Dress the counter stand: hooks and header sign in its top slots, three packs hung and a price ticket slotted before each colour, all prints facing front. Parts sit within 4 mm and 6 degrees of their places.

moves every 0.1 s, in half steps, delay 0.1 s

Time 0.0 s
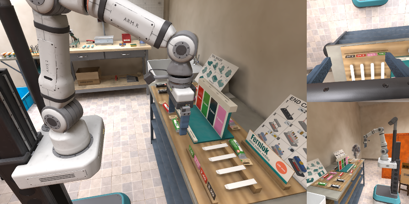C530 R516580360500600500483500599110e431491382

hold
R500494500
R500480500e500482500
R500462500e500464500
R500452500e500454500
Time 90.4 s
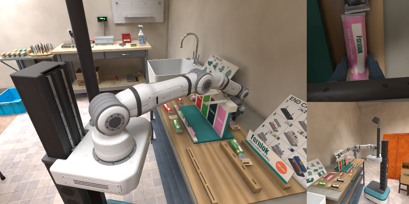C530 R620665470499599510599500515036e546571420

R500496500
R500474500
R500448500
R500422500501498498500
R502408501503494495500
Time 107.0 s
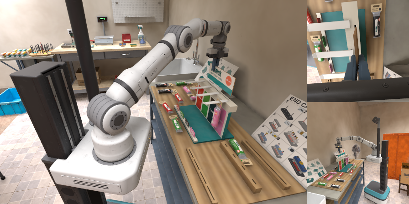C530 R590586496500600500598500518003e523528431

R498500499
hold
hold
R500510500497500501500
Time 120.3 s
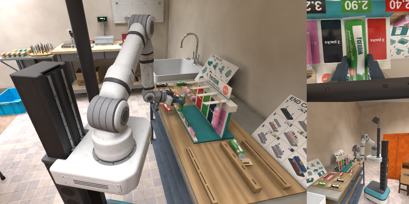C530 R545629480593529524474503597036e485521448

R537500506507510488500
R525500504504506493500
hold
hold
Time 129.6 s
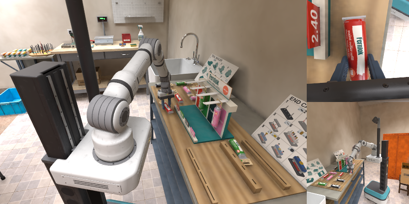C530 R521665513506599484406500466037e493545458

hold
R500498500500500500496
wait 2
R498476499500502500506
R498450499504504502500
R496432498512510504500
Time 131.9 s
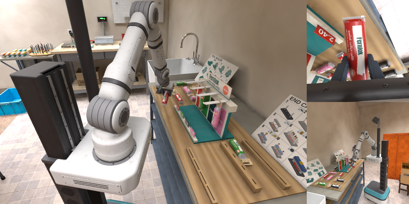C530 R522635511521586546408501539036e489507436

R515488492519530485500
R517488493519530485500
R518488492520530484500
R521490491519530481500
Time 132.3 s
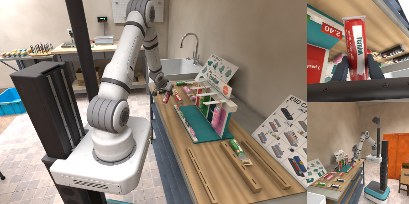C530 R525632510540576551420503559036e485507436

R520490493518530480500
R523492492516530479500
R523492492516530479500
R525494491514528478500
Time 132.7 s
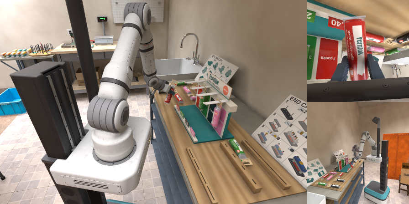C530 R529630508561562549435504576036e481509440

R525494491515528476500
R525496491515528476500
R524496493513528475500
R524496493513528475500
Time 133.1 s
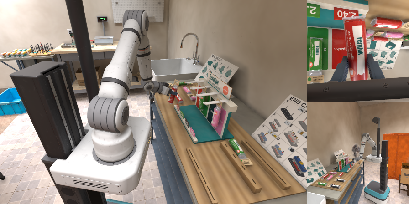C530 R535629506579546540453504588036e479516447

R527496492513526475500
R529496493512526477500
R532496495511524479500
R538498498509518482500
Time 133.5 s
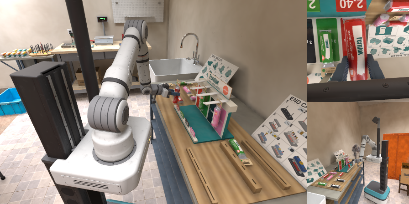C530 R540628504592528526472502596036e478526454

R539502499507512488500
R527502501
R509500500501502498500
hold
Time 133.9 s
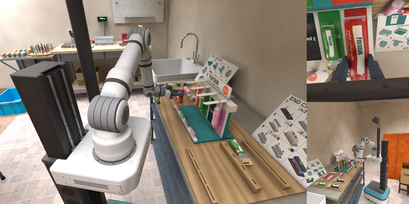C530 R548629504597518518482500598036e481533457

hold
R508500502
R516500504
R522502505
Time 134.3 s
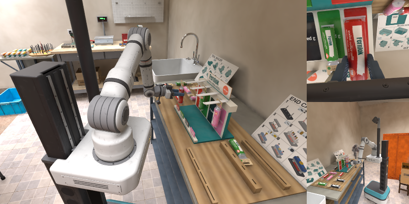C530 R548628504597518518482500598036e482533457

R525502504
R522502505
R519504503
R514506503
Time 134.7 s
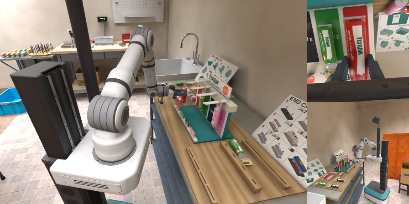C530 R553629505597518518482500598036e485534456

R517506502
R527502505
R537498506
R547498509
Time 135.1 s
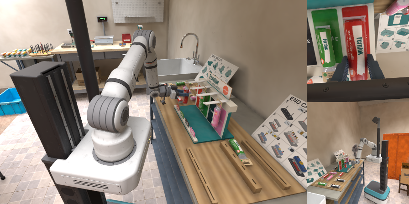C530 R557630506597518518482500598036e488536456

R555498512
R558498511
R554498509
R541500508
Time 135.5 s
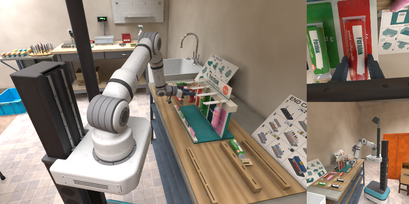C530 R568630508597518518482500598036e494538455

R527500505
R514500503
hold
hold
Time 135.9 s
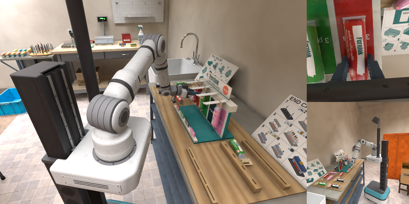C530 R575630509597518518482500598036e498540454

R500500500
hold
hold
R500500500500500500518
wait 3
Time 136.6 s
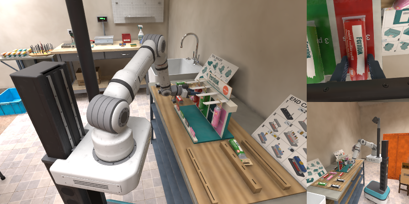C530 R575630509597518518482500598043e498540454

hold
hold
hold
hold
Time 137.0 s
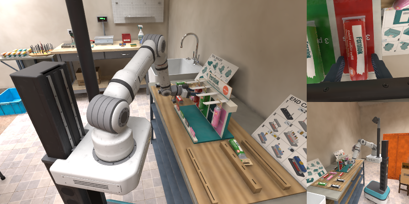C530 R575630509597518518482500598054e498540454

hold
hold
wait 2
R478498495
R451496490
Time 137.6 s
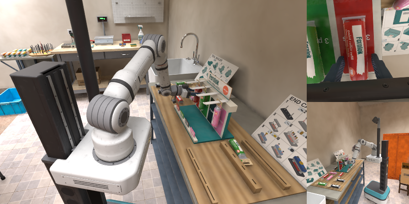C530 R575630509597518518482500598054e498540454

R420496484
R401496481500500500487
R396490474503500504500
R405482465504498509500
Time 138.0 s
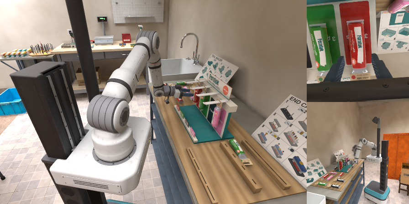C530 R560629506597518518481500598054e489535456

R438468451510496519500
R470456441514496528500
R494448435519496533500
R500448436521498532500
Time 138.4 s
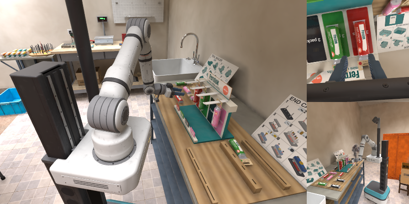C530 R546623497593528523479491597041e481520449

R499450438521500532500
R498450440521502532500
R501448439524504531500
R501448439525506529500
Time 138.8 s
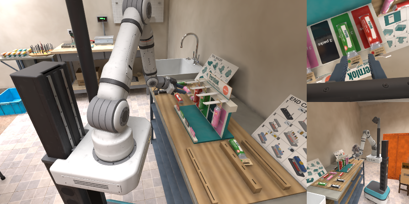C530 R545612484584545529483471594041e482501431

R501448439525506529500
R499446438526508528500
R500444436524510527500
R502444437525510525500
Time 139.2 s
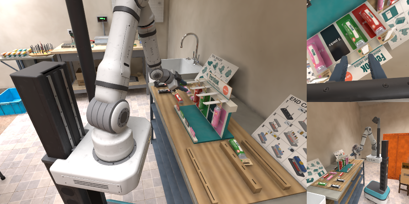C530 R545601471575556535495451587041e480487409

R504446438525512525500
R506452435525514525500
R514464437522516526500
R522480437519518528500
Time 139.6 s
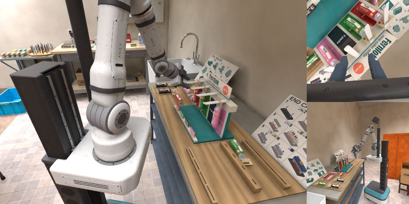C530 R546590458567562540513436576041e474479388

R534500441514522528500
R541516445510524528500
R547534450504522530500
R552548453504522531500
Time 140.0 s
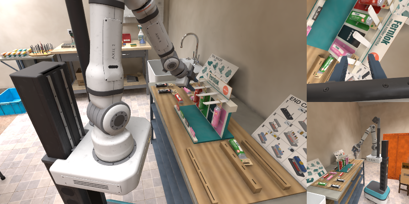C530 R552589445560570539537433564041e472478380

R557556453502524530500
R559558454500524530500
R556560455502522530500
R556560455502522530500
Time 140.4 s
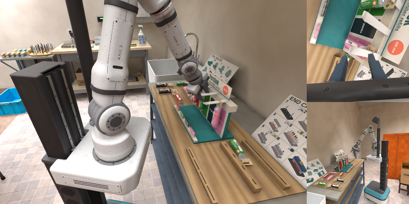C530 R563599435548582531561443555041e484480384

R559560454502524530500
R559560454502524530500
R561562454502524530500
R561562454500524530500
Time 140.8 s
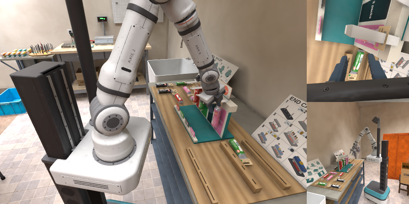C530 R575612426533591525581459542041e501487387

R565564451500524530500
R567564452501524528500
R568566450499524527500
R568566450497522526500
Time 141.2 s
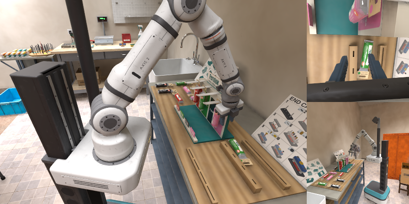C530 R589626415517596522594478526041e521498386

R568566450496522525500
R563566454496520520500
R546558466497514514500
R527548480498508508500
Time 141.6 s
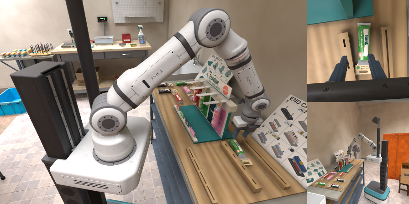C530 R603640405502598518599496511041e538515383

R510526494
R503508499
hold
hold
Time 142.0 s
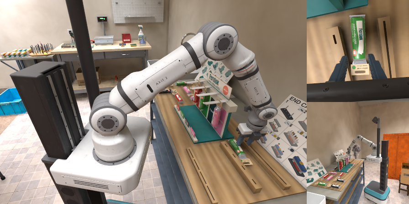C530 R607647402498598517600500508041e543522382

R501520507500502500500
R501542514500506500500
R502556517
R503554515500504500500
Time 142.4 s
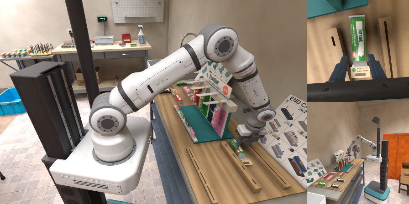C530 R607651403499598517600500506041e545524383

R501546512
R500538509
R499532506
R500528504
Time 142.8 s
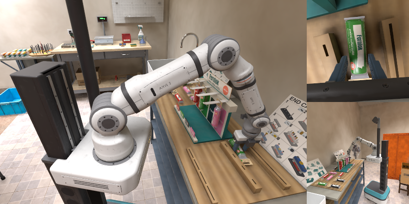C530 R607661406499598517600500504041e548531385

R501518503
R501508503
hold
R498500499
